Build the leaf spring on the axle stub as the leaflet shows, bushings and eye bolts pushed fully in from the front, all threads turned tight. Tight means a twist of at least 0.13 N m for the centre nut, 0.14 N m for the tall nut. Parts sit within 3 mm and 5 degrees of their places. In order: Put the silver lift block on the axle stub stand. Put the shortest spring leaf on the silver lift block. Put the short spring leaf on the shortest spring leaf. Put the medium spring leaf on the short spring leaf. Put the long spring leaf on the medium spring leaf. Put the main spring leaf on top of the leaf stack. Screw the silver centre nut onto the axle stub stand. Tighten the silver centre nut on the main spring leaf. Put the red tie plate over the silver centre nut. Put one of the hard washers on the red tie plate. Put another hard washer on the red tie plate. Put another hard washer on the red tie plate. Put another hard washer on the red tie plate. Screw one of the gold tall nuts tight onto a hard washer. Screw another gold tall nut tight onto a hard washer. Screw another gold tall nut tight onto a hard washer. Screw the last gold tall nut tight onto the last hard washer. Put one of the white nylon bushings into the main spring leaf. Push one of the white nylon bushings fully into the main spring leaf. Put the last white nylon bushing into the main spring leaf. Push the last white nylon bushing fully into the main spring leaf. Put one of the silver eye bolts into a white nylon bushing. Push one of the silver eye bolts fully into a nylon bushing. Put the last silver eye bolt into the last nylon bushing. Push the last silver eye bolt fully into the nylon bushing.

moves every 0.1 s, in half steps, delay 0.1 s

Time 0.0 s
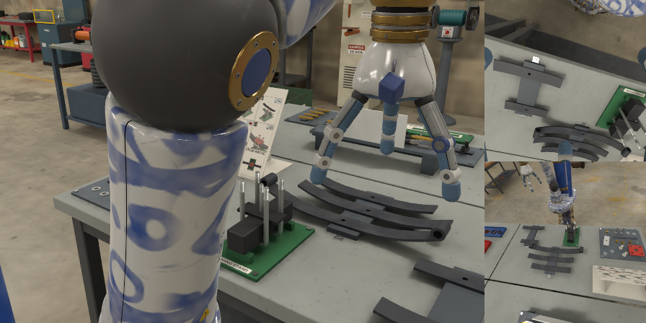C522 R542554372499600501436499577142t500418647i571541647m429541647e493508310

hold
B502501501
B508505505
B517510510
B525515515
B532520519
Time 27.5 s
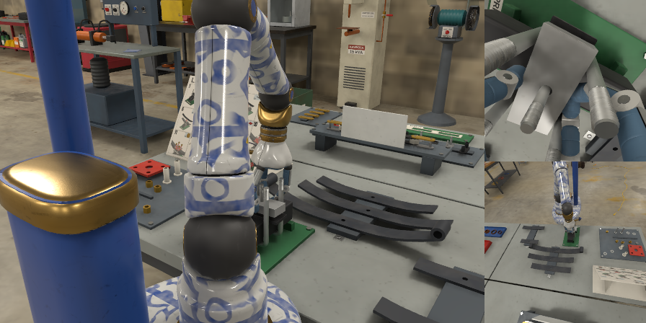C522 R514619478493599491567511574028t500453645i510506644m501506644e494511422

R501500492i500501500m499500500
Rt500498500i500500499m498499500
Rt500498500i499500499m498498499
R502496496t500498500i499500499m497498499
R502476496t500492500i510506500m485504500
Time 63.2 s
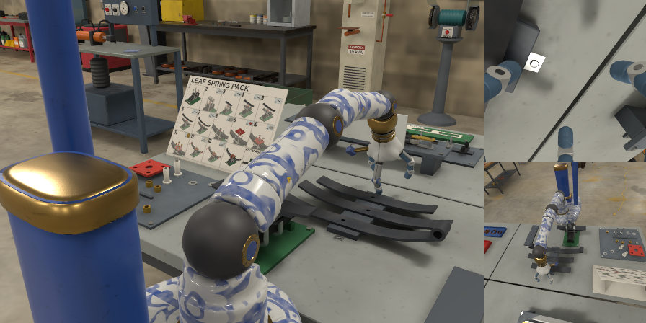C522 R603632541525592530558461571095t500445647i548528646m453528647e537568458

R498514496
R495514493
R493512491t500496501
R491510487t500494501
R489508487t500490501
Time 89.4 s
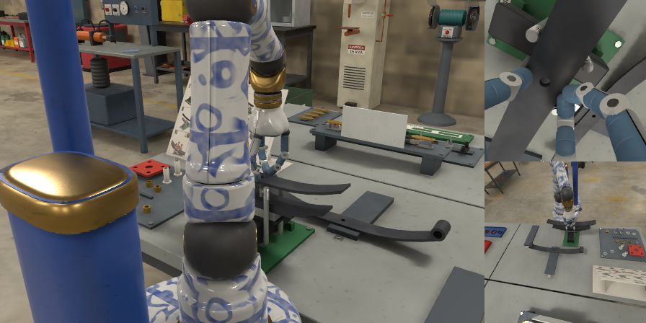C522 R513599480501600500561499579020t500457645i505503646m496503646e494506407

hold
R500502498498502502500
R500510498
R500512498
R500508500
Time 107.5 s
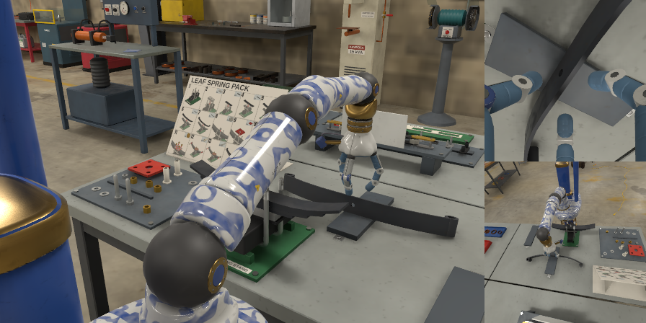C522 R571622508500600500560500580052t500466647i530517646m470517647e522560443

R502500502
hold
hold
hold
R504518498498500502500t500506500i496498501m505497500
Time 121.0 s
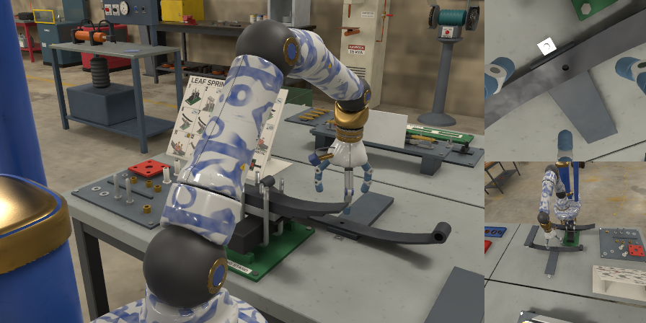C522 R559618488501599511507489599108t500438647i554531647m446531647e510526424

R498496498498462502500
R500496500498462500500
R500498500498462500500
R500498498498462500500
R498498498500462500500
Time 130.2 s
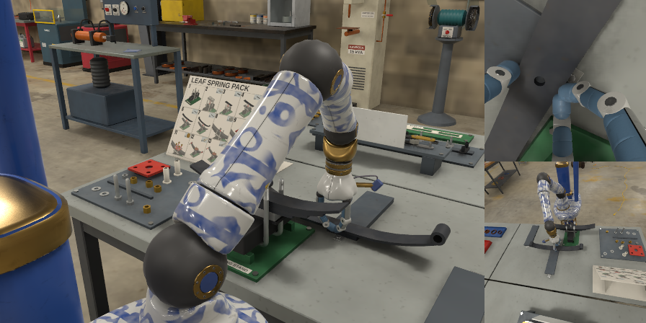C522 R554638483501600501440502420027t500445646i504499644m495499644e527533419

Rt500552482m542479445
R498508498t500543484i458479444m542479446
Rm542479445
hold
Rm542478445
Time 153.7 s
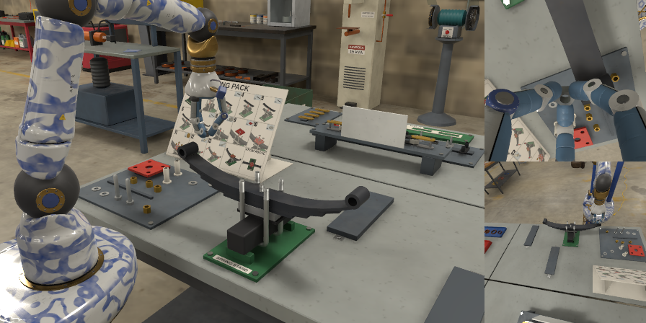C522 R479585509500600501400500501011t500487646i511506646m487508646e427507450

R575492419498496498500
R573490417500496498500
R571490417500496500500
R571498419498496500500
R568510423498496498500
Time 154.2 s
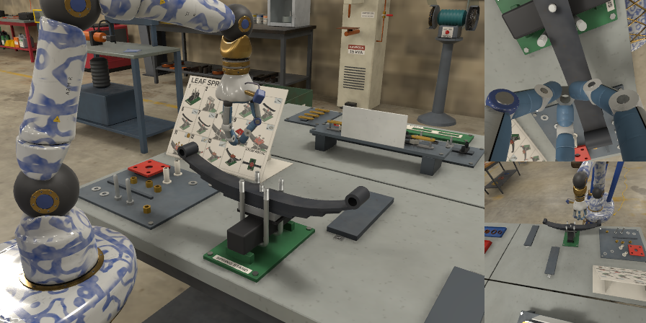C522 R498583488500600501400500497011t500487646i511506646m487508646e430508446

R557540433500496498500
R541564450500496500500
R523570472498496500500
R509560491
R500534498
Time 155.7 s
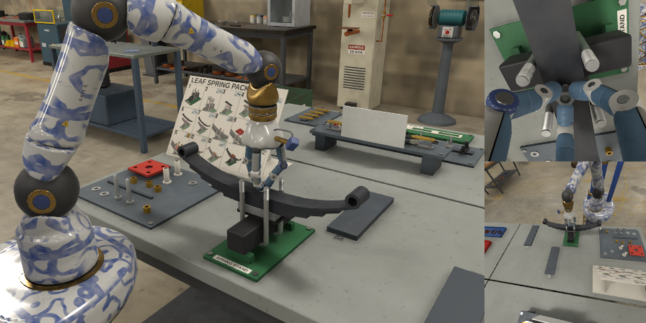C522 R510605476500600500401500485011t500487646i511506646m487508646e442512445

hold
hold
R500506500500544500500t500513493i484490490m517491489
R500506500500588500500t500512494i485491491m516492490
R500506502500610500500t500511495i486492492m515491492
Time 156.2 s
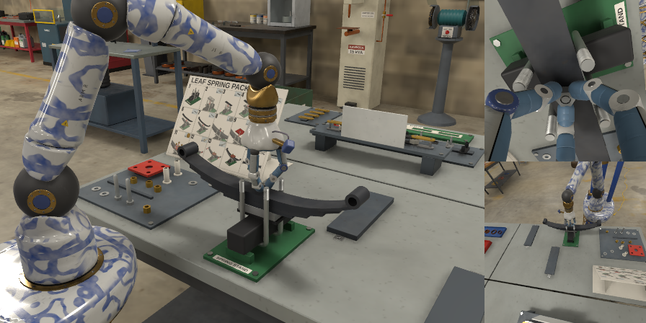C522 R510605476500600500400500506011t500488646i512506646m487508645e442512446

R500506502500612500500t500510495m513491492
R500506502498614500500i485495493m507486494
R500506502498614502500
R500504502498614500500i485496493m507487494
R500506502498614500500i485498493
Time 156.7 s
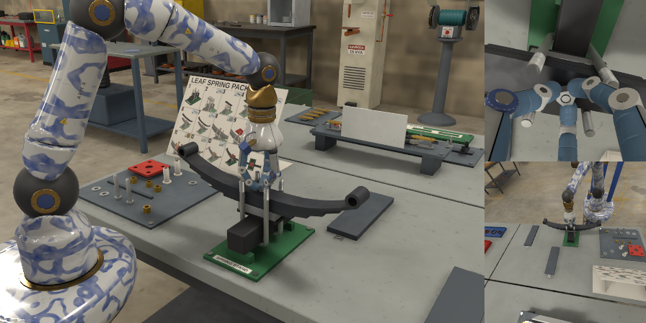C522 R510605476500600500451500587012t500487646i513503646m490510645e441511448

R500506502498614500500t500510495i484499492
R502504502500614498500
R502504500500614498500i486496493
R502504500500614500500
R504504500500614500500m507487493
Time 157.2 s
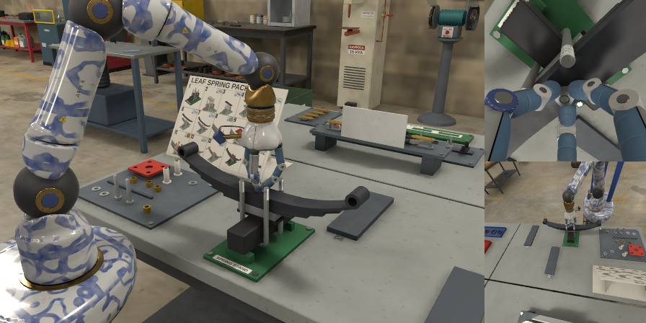C522 R509605476501600500548500588011t500486646i511505646m489510646e440511451

R504506500500614502500
R502504500500614500500i486500493
R502506502498614500500i484502493m508487494
R500504500498614500500
R502502498500614500500i488496494m511491493
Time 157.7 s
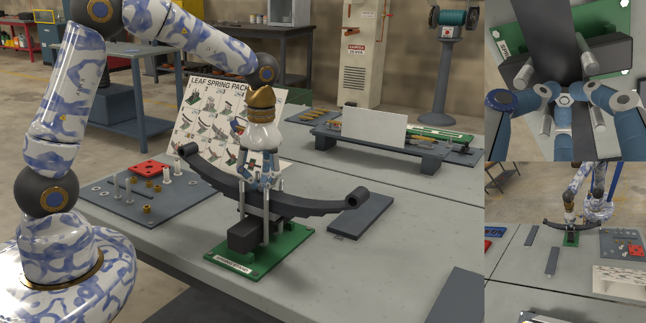C522 R509606477500600500600500506012t500487646i510507646m485505646e439512454

R500502496500614500500i489493494m513493493
R498502496500614500500
R498504498500614500500
R498502500500614500500
R498502500500614498500
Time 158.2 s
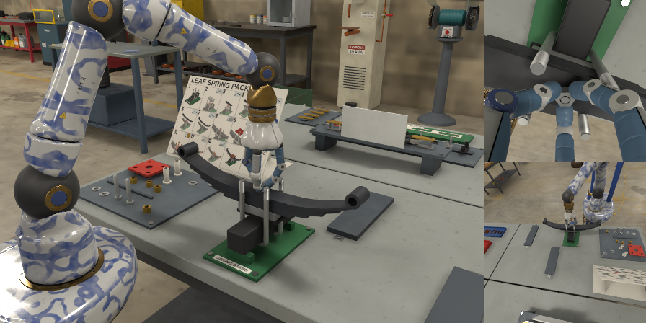C522 R510606477500600500558500419012t500487646i512504646m487508646e438512458

R500502498500614498500i484501493m509486493
R500502498502614500500
R498500500502614500500e499502510
R496500500500614500500i485497492m511490493
R496500502500606500500t500507497i490497495m508492495
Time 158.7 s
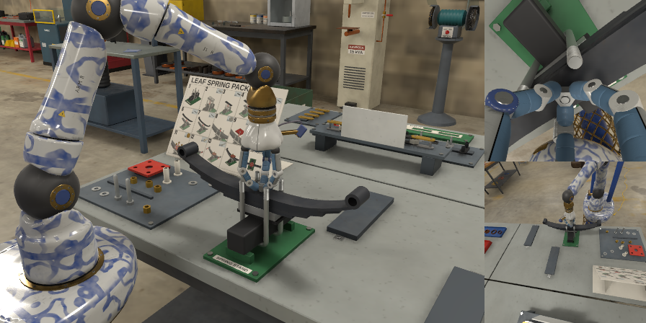C522 R510606476500600501462501408012t500486646i511507646m488509646e436513461

R496492504500570500500t500504499i497499499m499494499
R498484504500522498500t500501499i501500500m497498500
R498486502500462500500t500500499m497499500
R498492502500416500500i499500499
R500500500500396500500m499499500
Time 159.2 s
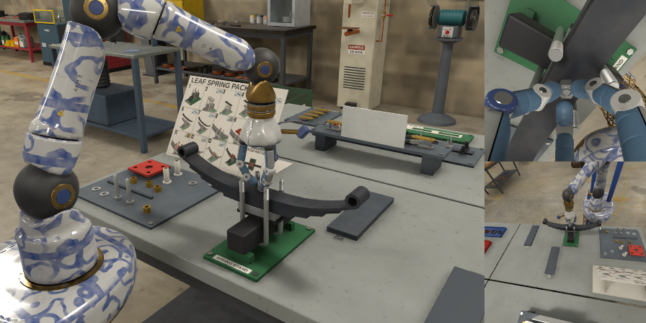C522 R509604476500600500445500417013t500487646i513507647m486507646e436513462

R500500500500390500500m501499500
R500500500500390502500i500499500
R500502500500390502500
R500502500500390502500
R500500500502388500500
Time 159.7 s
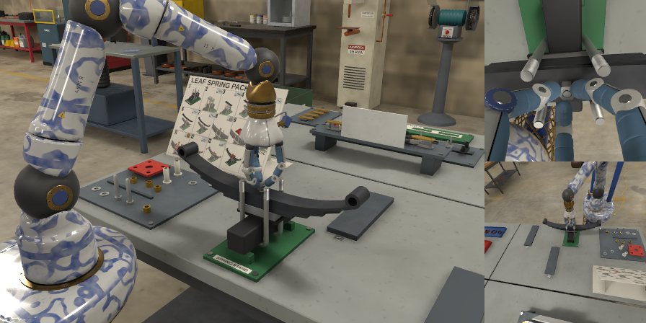C522 R509604476500600500540500408013t500486646i513507647m486506646e437512458

R500500500502390502500
R500500498500390502500
R500500500500390500500
R500500500502388500500
R500500500500388502500
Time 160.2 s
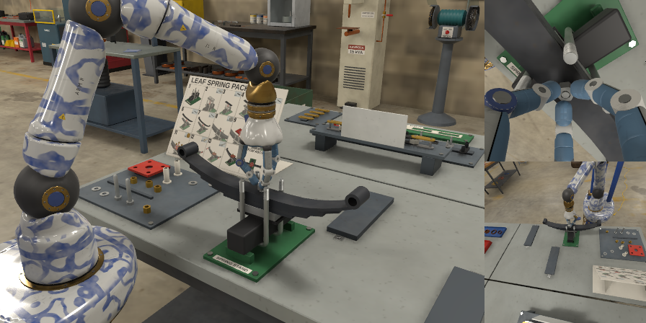C522 R509603476500600500599500485013t500486646i513507647m486506646e438511455

R500500500500390502500
R500500500500390500500
R500500500502390500500
R500502500500390502500
R500502500500388502500
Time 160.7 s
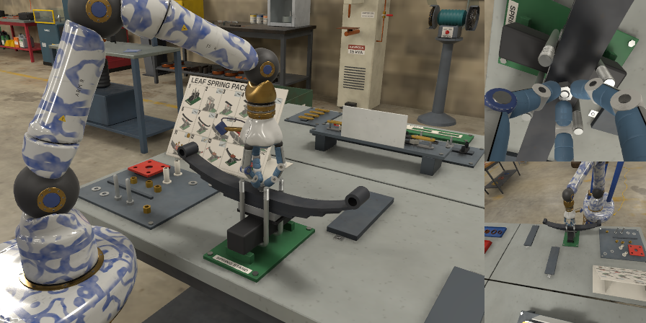C522 R509603476500600500566500575013t500486646i513507647m486506646e439511452

R500500500500388500500
R500500500502390500500
R500500500502390500500
R500500500500390500500
R500500500500390500500
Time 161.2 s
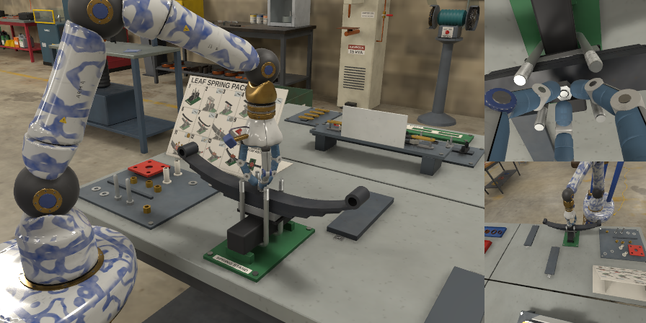C522 R509604476500600500472500596013t500486646i513507647m486506646e440511449

R500500502500388500500
R502500500500388500500
R500502500500396500500t500498501m500502500
R500506500500434500500t500502499i495497497m505499498
R500510500t500504498i493496496m507498497
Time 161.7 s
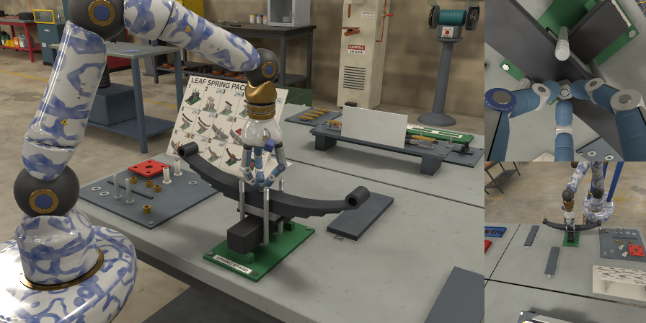C522 R509604476501600500405501532013t500485646i513507647m487506646e441511447

Ri494496497m505497498
R500506500500500502500m503498499
hold
Rm503498499
R500506502500510500500
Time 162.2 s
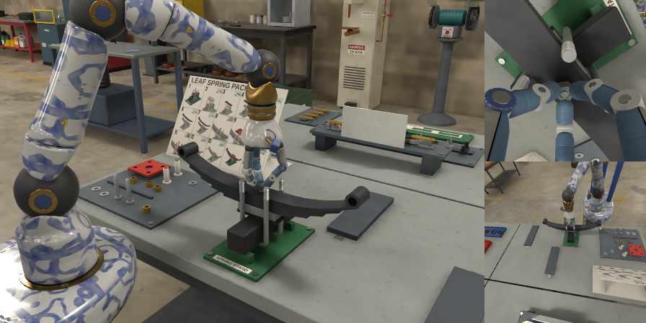C522 R509604476500600500404500527011t500486645i511507645m489506645e441511446

R500506502500546500500
R500506502500586500500
R500508500500608500500
R500508500500614500500i495496498m502497499
R500506500500614500500
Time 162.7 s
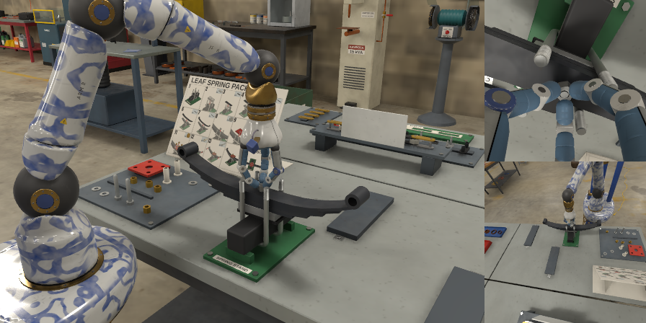C522 R509604476501600500436500577011t500486645i511507646m489506645e441511448

R500506502498614500500
R500508500498614500500
R500508500500614500500
R498506500500614500500
R498506500500614500500
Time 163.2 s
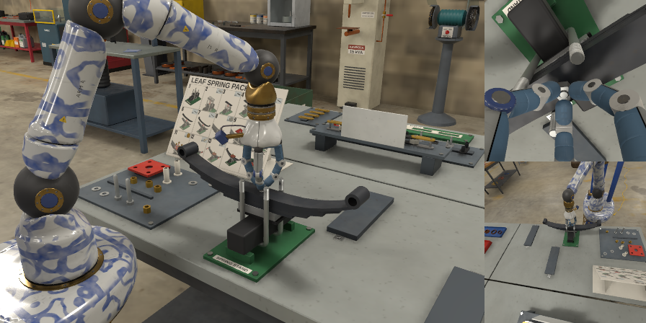C522 R510604476501600500531500595010t500486645i511506646m488505646e440511451

R498506500500614500500
R498506500500614500500t500504499i497496499m504497498
R498506500500614500500
R498506500500614500500
R498508502500614500500
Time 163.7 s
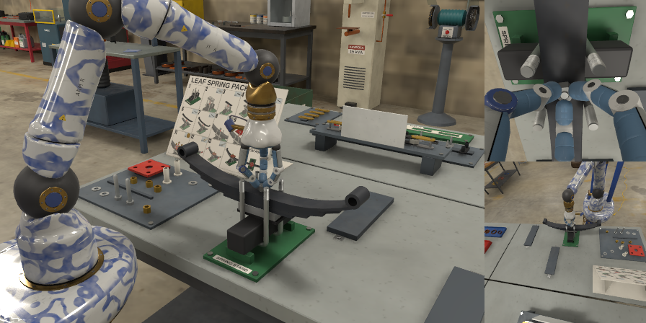C522 R510604476501600500597499524010t500487645i511506646m488506646e439511453

R498508502500614500500
R498506502500614500500
R498506502500612500500
R498506502500612500500
R498506502500614500500
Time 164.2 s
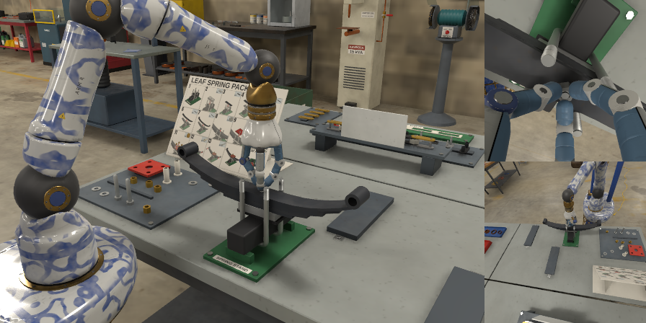C522 R510604476500600500573500431010t500488645i511507646m488506646e438512457

R498506502500614500500
R498506502500614500500
R498506502500614500500i496496497m503495498
R498506504500614500500
R498506504500614498500
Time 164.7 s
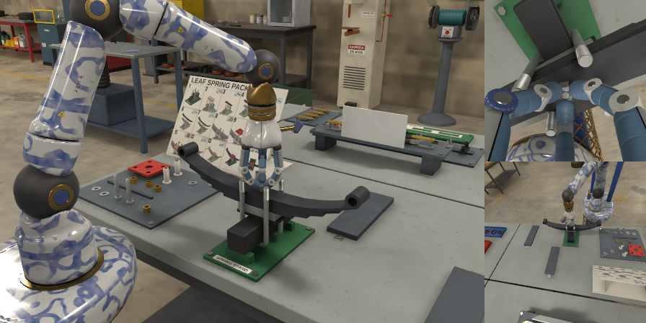C522 R509604476500600501481500402010t500488645i512506646m488506646e437512460

R500504504498606498500t500502499i496497498m502496498
R500500502500568500500t500501500i498499500m501499500
R500496502500522500500t500499500i500501500m499501500
R500496502500462502500
R500498502500416502500
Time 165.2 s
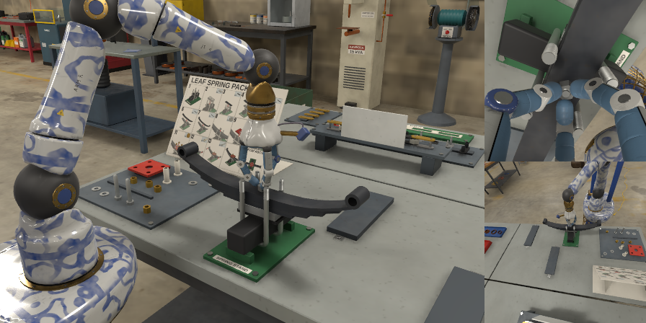C522 R509604476500600500432500427011t500487645i513507647m488506645e435513463

R500500500500396502500
R500500500500390500500i500499500
R500500500502390500500
R500500500502390502500
R500500500500388502500
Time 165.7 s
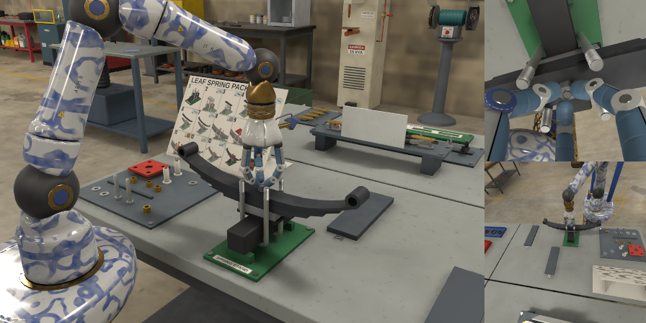C522 R509604476500600500520500402012t500487645i513507646m488507645e436512459

R500500500500388502500
R500500500500390502500i501501500
R500500500502390500500t500499500
R500502500502390500500m499501501
R500502500500390502500
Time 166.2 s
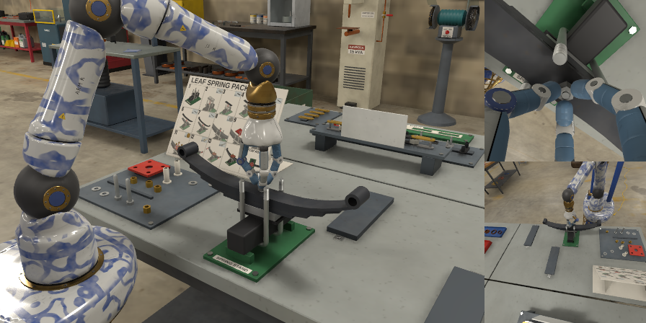C522 R509604476500600500594500465013t500486645i513508646m487506645e438512456

R500502500500388502500
R500500500500388500500
R500500498502390500500
R500500500500390502500
R500500502500390502500
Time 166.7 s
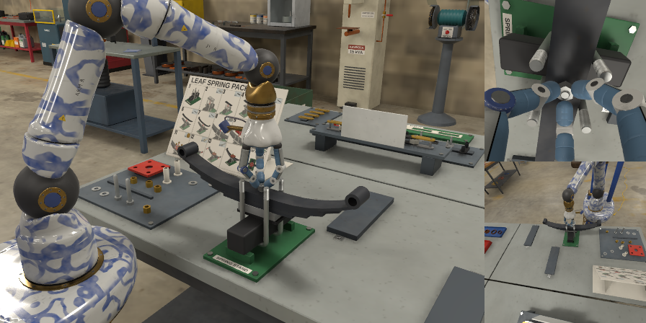C522 R509604476500600500580500561014t500486645i512508646m486507646e439511453

R500500502500390500500
R500500498502388500500t500500501
R500500498502388500500t500499501
R500500500500390500500
R500500500500390500500
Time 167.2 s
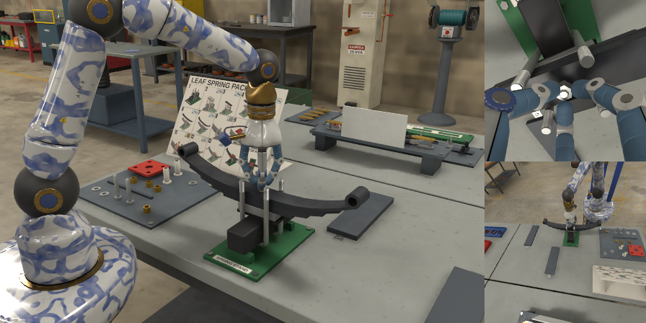C522 R509604476500600500491500600015t500485646i513508646m486508646e440511450

R500502500500390500500
R500500500500390500500
R500500500500388500500
R500502500500396500500t500499501i500499501m501500501
R500506500500434500500t500502499i497498498m504498498
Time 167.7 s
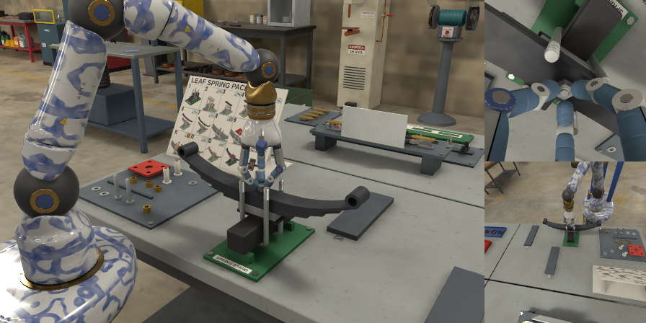C522 R509604476501600500411501546015t500485646i513508646m487507646e441511447

R498510500t500505498i493496497m506498497
R500510500500496500500
hold
Ri495497498
hold
R500506500500508502500
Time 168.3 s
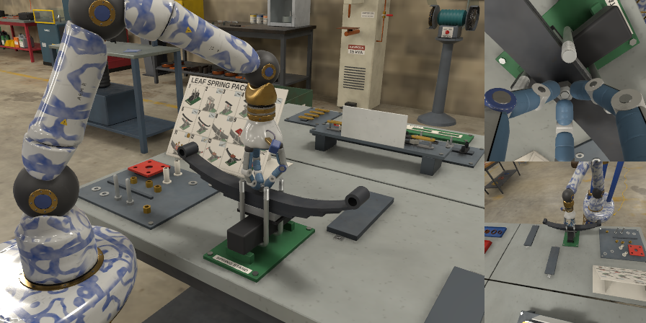C522 R509604476501600500404501527011t500485646i512507646m489505645e441511447

R500506500500546502500
R500506500498588500500
R500506502498608500500
R500506500500612500500
R500506500500614500500
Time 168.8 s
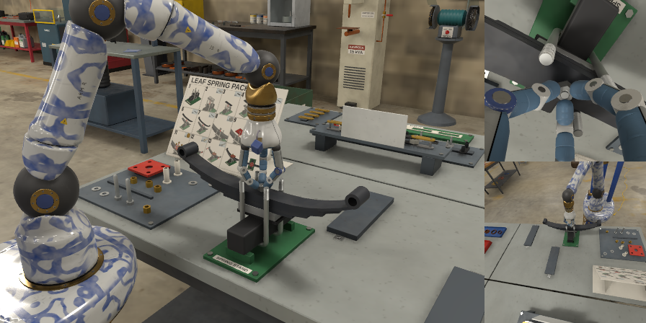C522 R509604476501600500429500570011t500485646i512507646m489506645e441511448

R498508500498614500500
R498506502498614500500
R498506502500614500500
R498506500500614500500
R498506500500614500500
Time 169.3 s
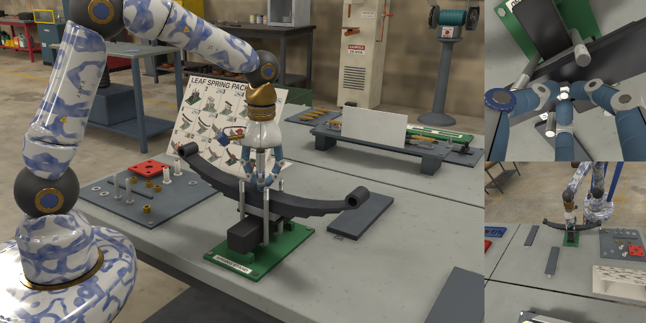C522 R510605476501600500521500598011t500485646i512507645m489506645e440511451

R498506502500614500500
R498506502500614500500
R498506502500614500500i496498498m504497498
R500506502500614500500
R498506502500614500500
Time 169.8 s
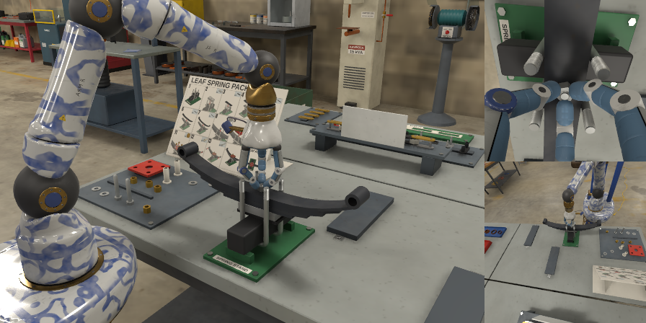C522 R510605476501600500594499534011t500486646i511507645m488506645e439511454

R498506502500614500500
R498506502500614500500
R500506502500614500500
R500506502500614500500
R500506502500614500500
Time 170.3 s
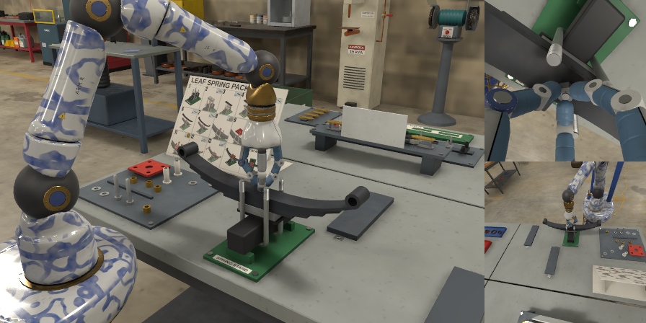C522 R509605476500600500579500439011t500487645i511507645m488506645e438512457

R498506502500614500500
R500506502500614500500m504496498
R500504502500614498500
R498504502500614498500
R498504502500614500500i496498498
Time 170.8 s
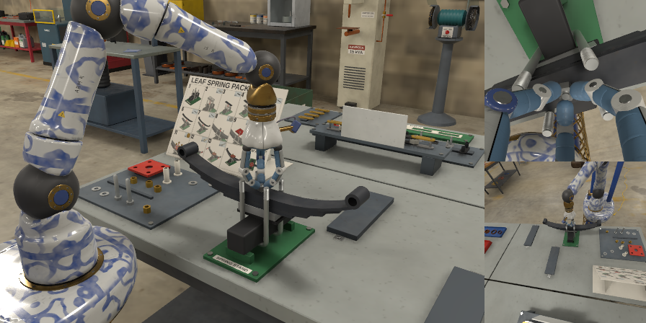C522 R510605476500600500490500400011t500487645i511507645m489506645e437513461

R500504502500606500500t500502499i496498499m503497499
R500500504500568500500t500501500i498500500m500499500
R500494502500520500500t500499500i500501500m499500500
R500496502500462500500i499500499
R500498500500418500500m499501500
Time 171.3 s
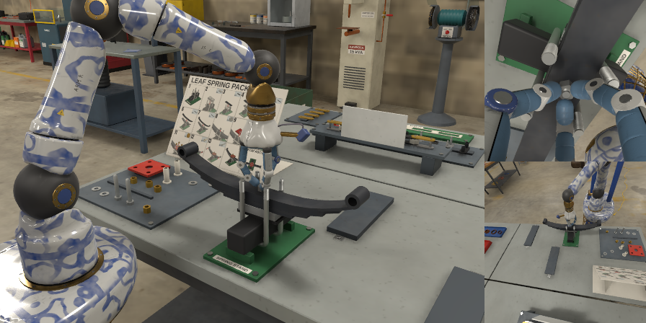C522 R509604476500600501430500429011t500487645i513508646m489505645e435513464

R500500500500396500500
R500500500500390502500t500501500
R500500500500388502500
R500500500500388502500
R500500500500390500500
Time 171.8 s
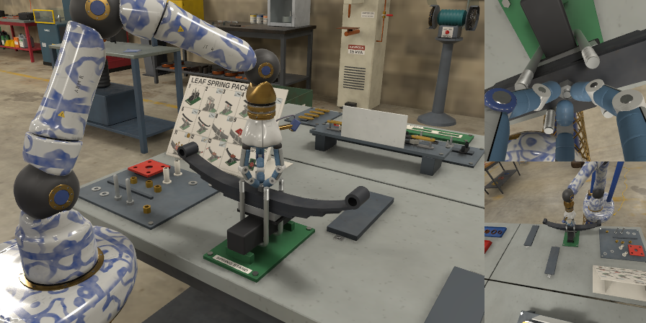C522 R509604476500600500511500401011t500486645i511508645m488506645e437512460

R500500500502390500500t500498501i501500501m499501501
R500500500502390502500i502500501m498501501
R500500500500390502500t500498501
R500502500500388500500m498502501
R500502500500388500500t500499500m499502501
